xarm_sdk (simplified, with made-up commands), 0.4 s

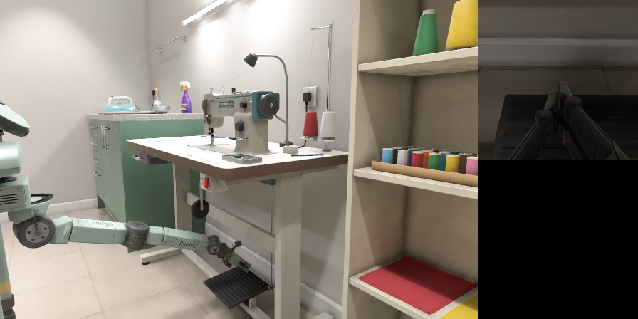R 1094 -9 146, 75 -1 -67, 0 -100 0, 0. Base. Camera 255 -1265 923, 53 83 -15, 84 -54 -1
arm.set_servo_cartesian([1093.5, -9.1, 146.3, 179.6, -48.3, 0.0])
arm.set_gripper_position(0)
base.move(0.0, 0.0, 0.0)

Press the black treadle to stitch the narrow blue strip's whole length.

arm.set_servo_cartesian([1089.6, -8.9, 130.9, 179.8, -48.0, 0.0])
arm.set_gripper_position(1)
